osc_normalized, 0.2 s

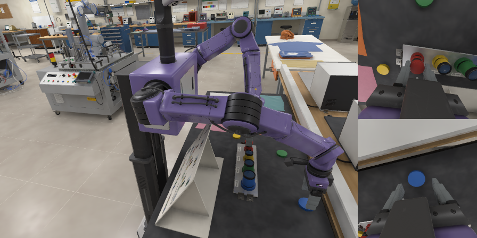R 611 -159 852, 0 0 -100, -1 -100 0, 76. L 395 119 866, 0 0 -100, -1 -100 0, 37. Base. Camera 369 -780 1502, -31 81 -50, 95 31 -7

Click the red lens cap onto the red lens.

[0.000, 0.000, 0.000, 0.000, 0.000, 0.000, -0.62, 0.000, -0.001, -0.010, 0.000, 0.000, 0.000, 0.34, 0.000, 0.000, 0.000]
